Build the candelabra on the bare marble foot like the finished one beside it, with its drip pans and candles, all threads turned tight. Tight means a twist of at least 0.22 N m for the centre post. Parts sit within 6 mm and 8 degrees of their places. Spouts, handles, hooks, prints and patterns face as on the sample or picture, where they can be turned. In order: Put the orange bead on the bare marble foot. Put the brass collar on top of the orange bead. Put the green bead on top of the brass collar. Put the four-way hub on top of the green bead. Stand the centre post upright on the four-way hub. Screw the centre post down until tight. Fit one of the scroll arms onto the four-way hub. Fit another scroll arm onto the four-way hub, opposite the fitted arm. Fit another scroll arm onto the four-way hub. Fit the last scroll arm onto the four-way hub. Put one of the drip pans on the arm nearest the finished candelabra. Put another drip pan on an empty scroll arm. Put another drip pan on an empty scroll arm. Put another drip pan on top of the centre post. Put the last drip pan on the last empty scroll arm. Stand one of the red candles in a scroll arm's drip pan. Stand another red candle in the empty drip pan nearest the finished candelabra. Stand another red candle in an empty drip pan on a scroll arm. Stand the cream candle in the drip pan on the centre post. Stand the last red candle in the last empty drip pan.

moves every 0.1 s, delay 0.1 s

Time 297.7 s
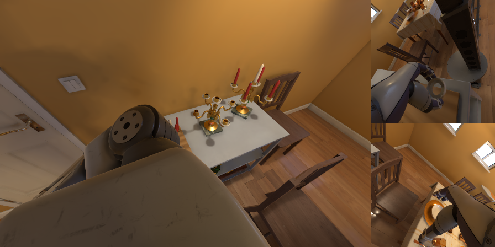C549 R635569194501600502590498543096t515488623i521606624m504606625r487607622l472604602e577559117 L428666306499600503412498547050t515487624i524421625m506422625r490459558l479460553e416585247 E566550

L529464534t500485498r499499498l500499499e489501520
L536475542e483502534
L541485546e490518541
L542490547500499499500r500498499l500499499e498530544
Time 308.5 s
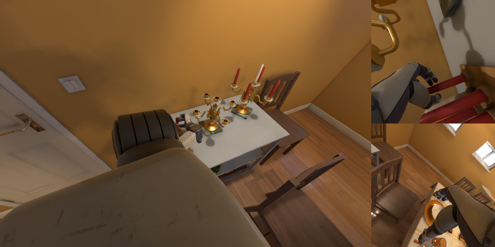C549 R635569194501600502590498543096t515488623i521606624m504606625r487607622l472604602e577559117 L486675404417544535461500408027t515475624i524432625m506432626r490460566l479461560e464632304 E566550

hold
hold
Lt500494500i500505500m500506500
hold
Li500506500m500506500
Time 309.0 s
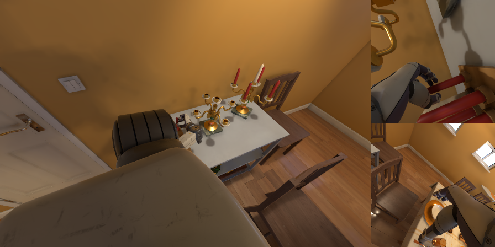C549 R635569194501600502590498543096t515488623i521606624m504606625r487607622l472604602e577559117 L487675404417544536460500408019t515471625i524436626m506437626r490460566l479461560e464632304 E566550

Lt500495500i500506500m500506500
Lt500495500i500506500m500506500
Lt500499499i500501499m500502499
Lt500494498i499502499m500502498r500500499l500500499
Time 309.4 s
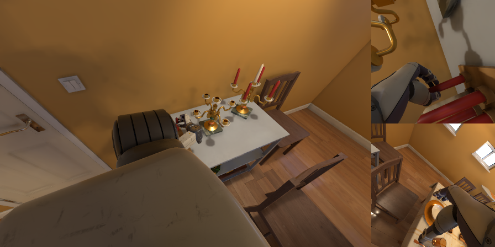C549 R635569194501600502590498543096t515488623i521606624m504606625r487607622l472604602e577559117 L487675404417544536460500408015t515470625i524440626m506440626r490460566l479461560e464632304 E566550

Lt501489496i499503498m500504497r500500497l501500497
L500495500t501490497m500504498
L500485500i499504499r500500497l501499497
L500473500i499505499m500505498r500500497l501500497
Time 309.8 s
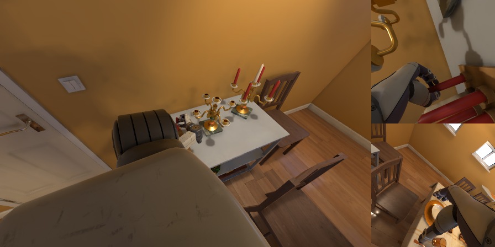C549 R635569194501600502590498543096t515488623i521606624m504606625r487607622l472604602e577559117 L487673404417544536460500408013t516468624i524439625m506440626r490460563l479461557e463631304 E566550

L500464500t500492498r500500497l501500498
L500455500500501500500r500500497l500500498
L500446500500502501500e488496504
L500439500500503501500r500500497l500500498e488495508
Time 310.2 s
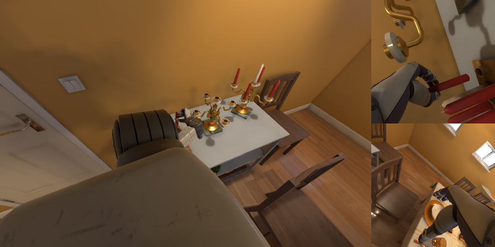C549 R635569194501600502590498543096t515488623i521606624m504606625r487607622l472604602e577559117 L487656404418544537459500409013t515468624i524440625m507440625r490460560l479461554e460631304 E566550

L500437500500502500500e491495511
L500437500500502500500r500499498l500499498
L500438500500502500500
L503439503500504500500
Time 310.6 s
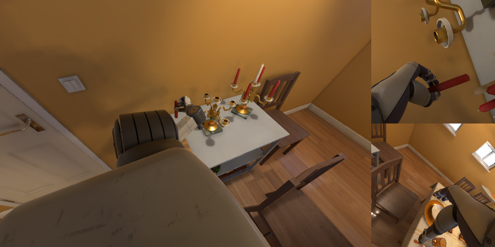C549 R635569194501600502590498543096t515488623i521606624m504606625r487607622l472604602e577559117 L487631404419544540456500410013t515468624i524440625m507440625r491459558l479460552e457629309 E566550

L509441507500506500500r499499499l500499499
L519449515500510500500
L530462524499514500500e508488536
L539477532499518499500r500499499l500499500e508487535
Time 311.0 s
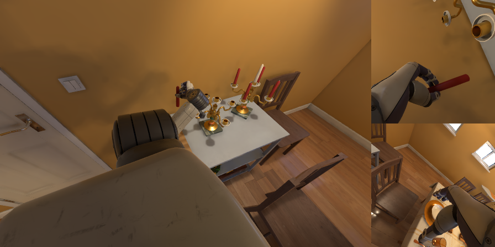C549 R635569194501600502590498543096t515488623i521606624m504606625r487607622l472604602e577559117 L494611410425544549445500417013t515468624i523440625m507440625r490458557l478459551e460626321 E566550

L543492536499520499500e507487530
L544502537500520499500e507489525
L546506538500520499500e507487524
L546507538500520498500
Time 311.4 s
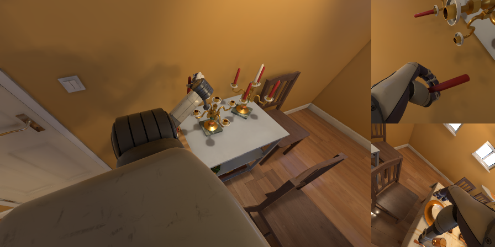C549 R635569194501600502590498543096t515488623i521606624m504606625r487607622l472604602e577559117 L511610424441545567425499434013t515468624i523440625m507440625r490458556l478458551e463620332 E566550

L546507538500521498500
L545508538500521498500
L545508538499521499500
L538511532499517499500
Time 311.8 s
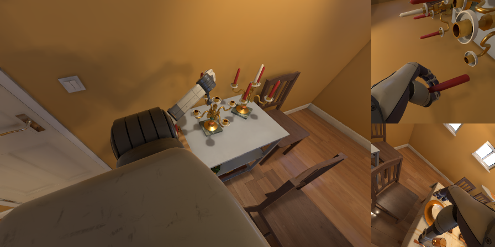C549 R635570194501600502590498543096t515488623i521606624m504606625r487607622l472604602e577559117 L530612440461546580410500456013t515468624i523440625m507440625r490458556l478458551e467614342 E566550

L526519522500512499500
L514521511500507499500
hold
L501504500
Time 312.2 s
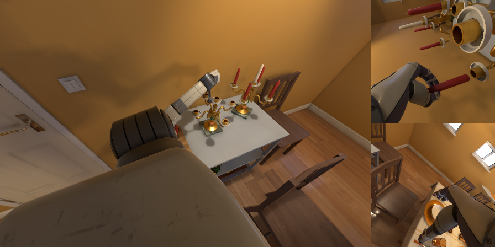C549 R635570194501600502590498543096t515488623i521606624m504606625r487607622l472604602e577559117 L538618446471547583406500467013t515468624i523440625m507440625r490458556l478458551e469611345 E566550

hold
hold
L501506499499500499500
L502511498498500499500
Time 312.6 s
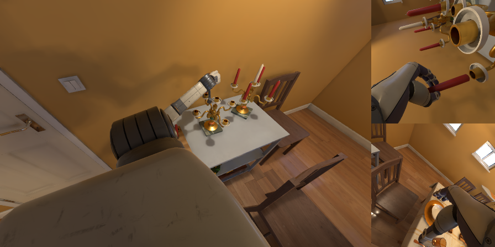C549 R635570194501600502590498543096t515488623i521606624m504606625r487607622l472604602e577559117 L538619446471547583406501467013t515468624i523440625m507440625r490458556l478458551e469611345 E566550

L501512498
L500509499
L500505500
hold
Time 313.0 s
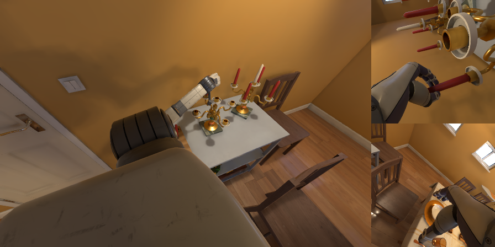C549 R635570194501600502590498543096t515488623i521606624m504606625r487607622l472604602e577559117 L538623445471548583406501467013t515468624i523440625m507440625r490458556l478458551e470612344 E566550

hold
hold
L500503500t501488497m499506498
L500505500t502478492i499510496m499511495r500500501l501501501
L500507500t504467485i498516493m499517491
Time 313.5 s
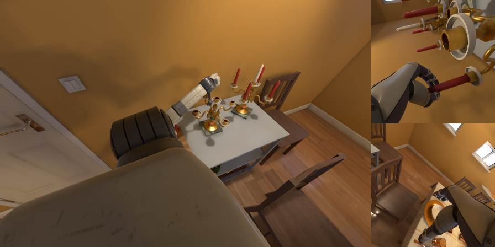C549 R635570194501600502590498543096t515488623i521606624m504606625r487607622l472604602e577559117 L538623445471548583406501467012t514467624i524441625m506440625r490458557l478459552e470613344 E566550

L500507500t505467485
L500507501m499517491r500499499l500500499
Ll500499499
hold
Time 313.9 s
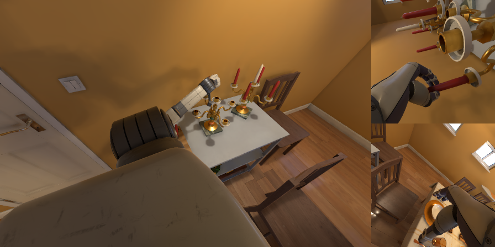C549 R635570194501600502590498543096t515488623i521606624m504606625r487607622l472604602e577559117 L538624445472548583406501467011t514467624i525441625m507440625r490457556l478459551e470613344 E566550

hold
hold
L499510501
L499516501
L499521500t507467485m499518491
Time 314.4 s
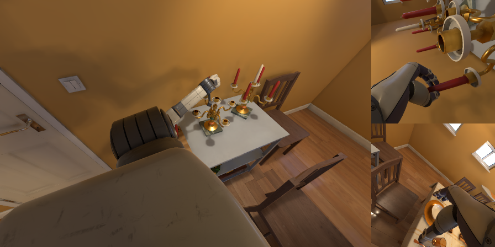C549 R635570194501600502590498543096t515488623i521606624m504606625r487607622l472604602e577559117 L538625446472548583406502467011t513467624i525442624m506440625r490457556l478458551e470613344 E566550

L499523500
L499519501
hold
hold
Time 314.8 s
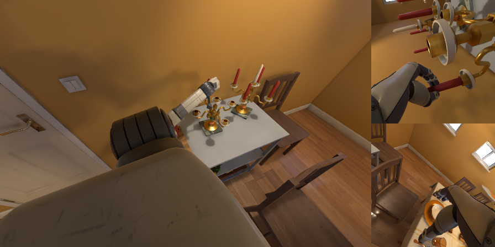C549 R635570194501600502590498543096t515488623i521606624m504606625r487607622l472604602e577559118 L538628446472548583406502467011t513467624i525442624m509440625r490457556l478458551e471615343 E566550

hold
L499510501t509466484i496514495
L499510502
L498511504m496519490
hold
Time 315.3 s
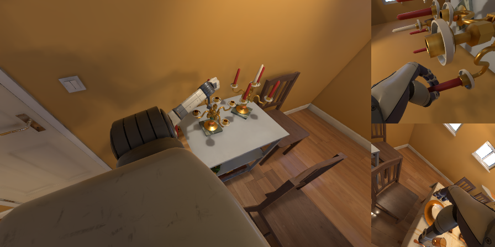C549 R635570194501600502590498543096t515488623i521606624m504606625r487607622l472604602e577559118 L538629446472548583406502467011t513467624i523442625m508440625r490457556l478458551e471614343 E566550

L498509502
L499508500t511466484m500517491
L500508500
hold
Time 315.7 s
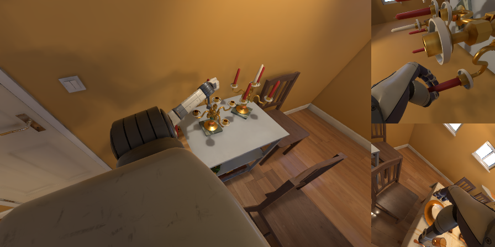C549 R635570194501600502590498543096t515488623i521606624m504606625r487607622l472604602e577559117 L538629446472548583406501467011t512467624i523442625m506440625r490457556l478458551e471614343 E566550

hold
L500509500t512466484m497518490
hold
Lm500517491
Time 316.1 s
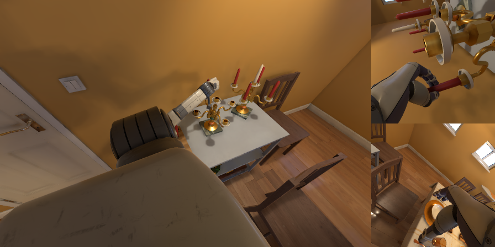C549 R635570194501600502590498543096t515488623i521606624m504606625r487607622l472604602e577559117 L538630446472548583406501467011t512467624i523442625m502441625r490457556l478458551e471615343 E566550

L500507501t510473489i499511496m505512494
L500505501t503491498i500504499m502504499
L500503501t499501500i500499500m498499500
Lt499503500i499497500m498497500
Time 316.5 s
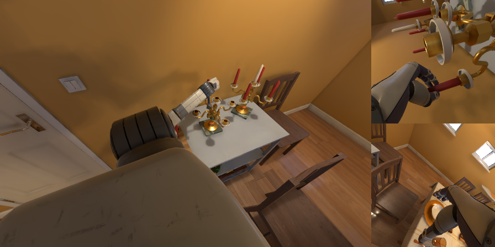C549 R635570194501600502590498543096t515488623i521606624m504606625r487607622l472604602e577559117 L538629446472548583406501467012t513468624i523441625m502440626r490457556l478458551e471614343 E566550

Lt500504500i500495500m498495500
Lt502509500i500489500m501490500r500502503l501502502
Lt503507500m503493500r500501503l500501503
L500499499t502504500i500495500r500502507l501502506
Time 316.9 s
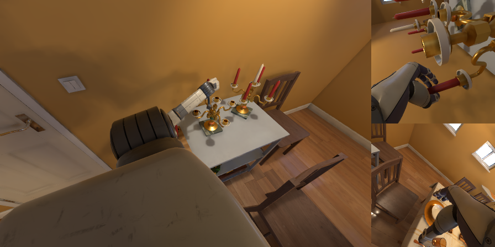C549 R635569194501600502590498543096t515488623i521606624m504606625r487607622l472604602e577559117 L538630445471549582406501467027t513475624i523433625m501432626r490458558l479459552e470614342 E566550

Lt501500500m503499500r500500504l500501505
Lm503500500r500500504l500501502
L501493497t501496499m502501499r500501504l500500503
L504480489t501490499i500503500m501504499r500501502l501500501
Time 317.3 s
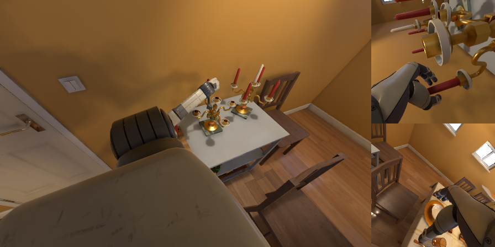C549 R635570194501600502590498543096t515488623i521606624m504606625r487607622l472604602e577559117 L538630445471549583406501467031t515476624i523430625m506430625r490459563l478461557e470614342 E566550

L502471479t501497500i500501500m500502500r500501502l501500502
L495473469500498500500t501491498i500504499m500505499r500500499l500500499
L484486463500496500500t499505501i501500501m500499501r500500501l500500501
L473503460501495501500i501499501
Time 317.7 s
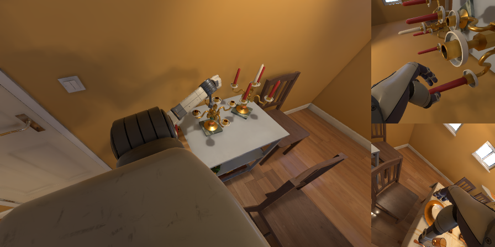C549 R635570194501600502590498543096t515488623i521606624m504606625r487607622l472604602e577559117 L537620436470549582406501466019t516468623i523433625m506434625r490460565l479461558e466616339 E566550

L466515461501494501500
L464520461501493501500t500502500m500499500
L464520461501493501500
L464520460501493501500
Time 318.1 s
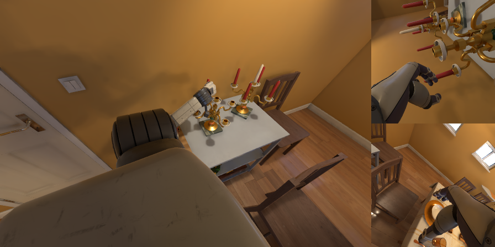C549 R635570194501600502590498543096t515488623i521606624m504606625r487607622l472604602e577559117 L525625421464547580409501458028t515475624i524432626m506432626r490460566l479461559e456623323 E566550

L464520461501493501500
L465522461500493501500
L466526463500494501500
L467530465501494501500
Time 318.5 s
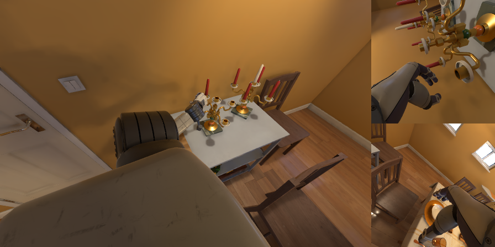C549 R635570194501600502590498543096t515488623i521606624m504606625r487607622l472604602e577559117 L510633405456546577413500451027t515474624i524432626m506432625r490460566l479461559e447626304 E566550

L470535468501494501500e480497457
L472539469501494501500e472489471
L475542472500495501500e468483485
L476545474500496501500e473484490
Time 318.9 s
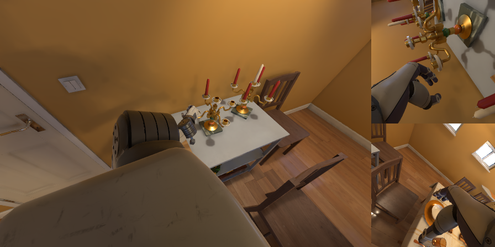C549 R635570194501600502590498543096t515488623i521606624m504606625r487607622l472604602e577559117 L498647393450545574417500444027t515474624i524432626m506432625r490460566l479461559e437623291 E566550

L479543478500497501500e481488493
L483538482500497500500e487491496
L489525488e493495497
L495512494500499500500e498498498
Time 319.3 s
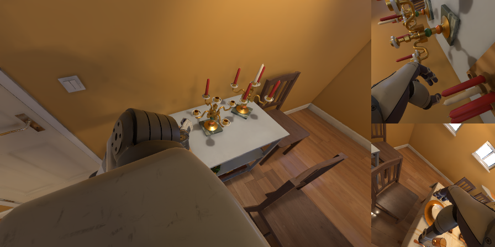C549 R635569194501600502590498543096t515488623i521606624m504606625r487607622l472604602e577559117 L490663384447544572419500441027t515474624i524432626m506432625r490460566l479461559e431619289 E566550

hold
hold
hold
L497509504
L493517508
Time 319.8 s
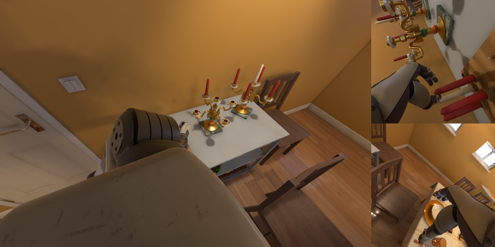C549 R635570194501600502590498543096t515488623i521606624m504606625r487607622l472604602e577559117 L489664383446544572420499440027t515474624i524432626m506432625r490460566l479461559e431619288 E566550

L491521511
L493519510
L494516508
L495513506
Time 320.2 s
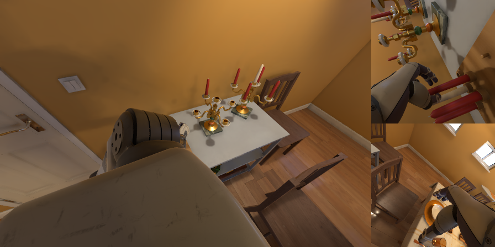C549 R635569194501600502590498543096t515488623i521606624m504606625r487607622l472604602e577559117 L486672387446544572420499440027t515474624i524432626m506432625r490460566l479461559e433620289 E566550

L497507504
hold
hold
L500500500
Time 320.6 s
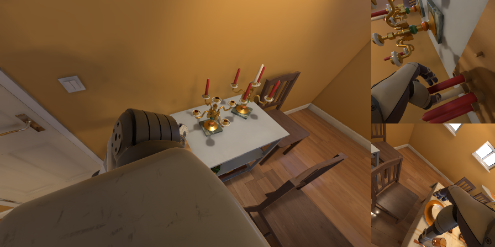C549 R635570194501600502590498543096t515488623i521606624m504606625r487607622l472604602e577559117 L485675388446544572420499440027t515474624i524432626m506432625r490460566l479461559e434620290 E566550

hold
Lt500495501i500507500m500505500
Lt500495501
Lt500495500i500507500m500505500
Lt500493500i500507500m500505500
Li500507500m500505500
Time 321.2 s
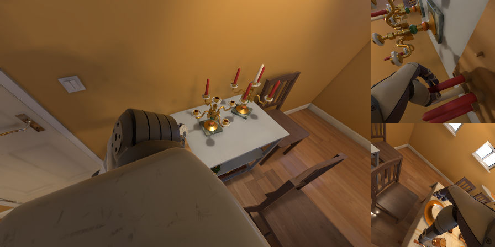C549 R635570194501600502590498543096t515488623i521606624m504606625r487607622l472604602e577559117 L485675388446544572420499440016t515469625i524439626m506438626r490460566l479461559e434620290 E566550

Lt500499499i499502499m500505500
Lt500494498i499505498m500501499
Lt501489497i499507498m500502498r500500498l500500499
Lt501486496i499508498m500503498r500500497l500500497
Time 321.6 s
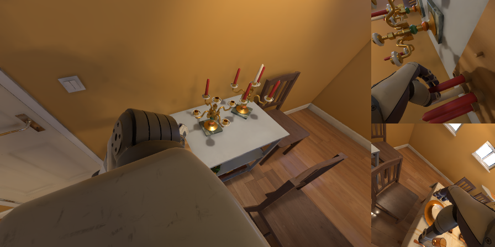C549 R635570194501600502590498543096t515488623i521606624m504606625r487607622l472604602e577559117 L485675388446544572420499440014t515469625i524440626m506440625r490460566l479461559e434620290 E566550

Ll501500497
L500495500t501488497r500500497
L500487500r500500497l501499498
L501476500
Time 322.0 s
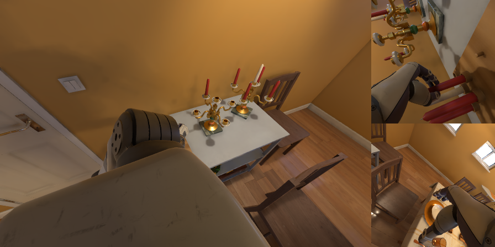C549 R635570194501600502590498543096t515488623i521606624m504606625r487607622l472604602e577559117 L485673388446544572420500440013t515468625i525440627m506440625r490460562l479460556e433620290 E566550

L503469499r500500497l500500498e488491505
L511463497500502500500l500500498e488491509
L524460495500505500500r500500497l500500498
L534458493500507500500
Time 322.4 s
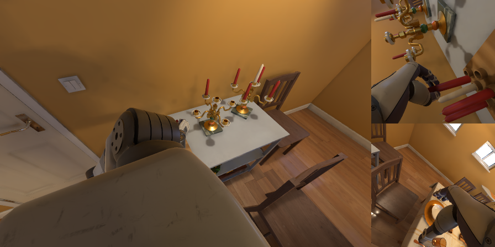C549 R635569194501600502590498543096t515488623i521606624m504606625r487607622l472604602e577559117 L490659387448544573418500443013t515468625i525441626m506440625r491460559l479460553e429617293 E566550

L538457492500507501500r499499498l500499498
L538456492500508501500
L537457492500508500500e506500525
L538458493500508500500r500499499l500499499
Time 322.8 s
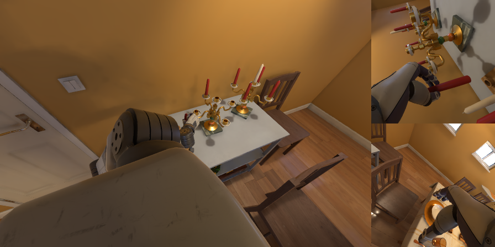C549 R635569194501600502590498543096t515488623i521606624m504606625r487607622l472604602e577559117 L505642384456544578413499452013t515468625i525441626m506440626r490459557l479459552e430617300 E566550

L540459495499508500500
L543464499499509500500
L547469503500510500500m500505498r500499499
L550477507500511501500
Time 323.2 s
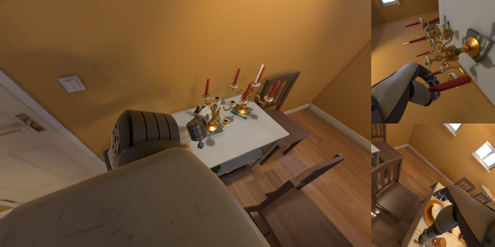C549 R635569194501600502590498543096t515488623i521606624m504606625r487607622l472604602e577559117 L522628383466545583407499463013t515468625i525441626m506440625r490458556l478458551e438619313 E566550

L551484512499512501500
L552491517499513500500e530496540
L552496520499514500500
L550497524499514500500
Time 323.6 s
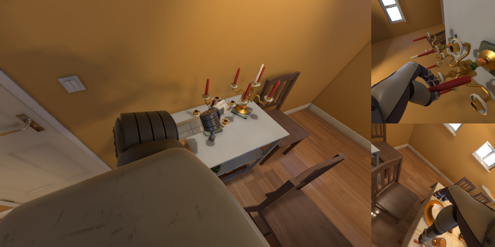C549 R635569194501600502590498543096t515488623i521606624m504606625r487607622l472604602e577559117 L543623389479545587402497478013t515468625i525441626m507440625r490458556l478458551e451618328 E566550

L549496527499514500500
L546494532499513499500
L543492535499513499500
L539490539499513500500
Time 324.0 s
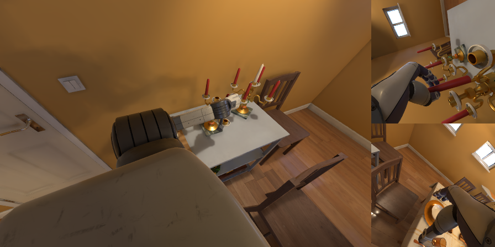C549 R635569194501600502590498543096t515488623i521606624m504606625r487607622l472604602e577559117 L562621401495546589400497496013t515468625i525441626m507440625r490458556l478458551e462613342 E566550

L536488543500512500500
L532487544500512500500
L531486545499511499500
L525492538499509499500
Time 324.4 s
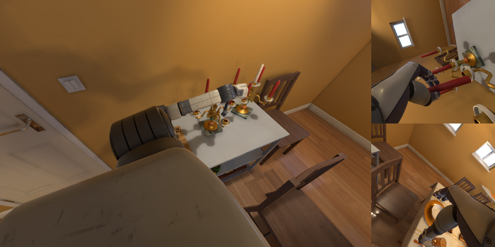C549 R635569194501600502590498543096t515488623i521606624m504606625r487607622l472604602e577559117 L576616418508546588401496512013t515468625i525441626m507440625r490458556l478458551e471602354 E566550

L517505527499506499500
L509513514500504500500
Lt503488497r500499500
L501503501
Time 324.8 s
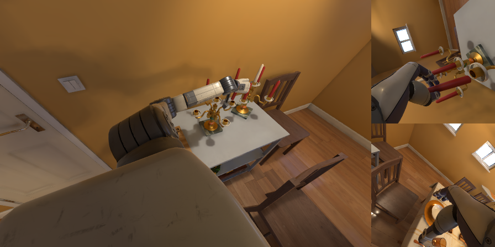C549 R635569194501600502590498543096t515488623i521606624m504606625r487607622l472604602e577559117 L581618425514547587402496517013t515468625i525441626m507440625r490458556l478458551e476599357 E566550

hold
hold
L499503498498500497500
L498505497497500494500
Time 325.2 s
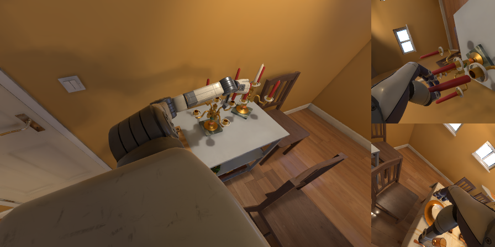C549 R635569194501600502590498543096t515488623i521606624m504606625r487607622l472604602e577559117 L581619425514547587402497517013t515468625i525441626m507440625r490457556l478458551e475599357 E566550

L497505497
hold
hold
hold
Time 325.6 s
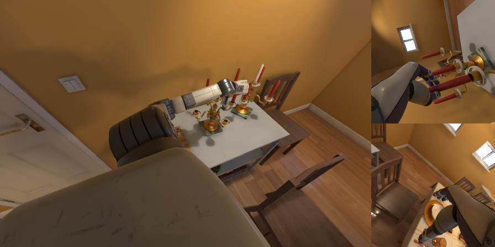C549 R635569194501600502590498543096t515488623i521606624m504606625r487607622l472604602e577559117 L580620424516548586402502518013t515468625i525441626m507440625r490457556l478458551e474600356 E566550

L501505500
L501509500
L501508500
hold
hold
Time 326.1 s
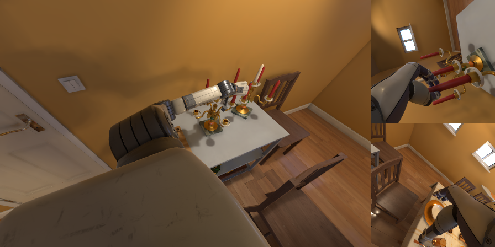C549 R635569194501600502590498543096t515488623i521606624m504606625r487607622l472604602e577559117 L581622425516548586402502518013t515468625i525441626m507440625r490457556l478458551e475601355 E566550

L500503500t502485496i498509497m499506497
L500505501t503475491i497514495m499511495r500501501l500501501
L500507501t505464483i496520491m499516491
L499508501t506463483r499500500
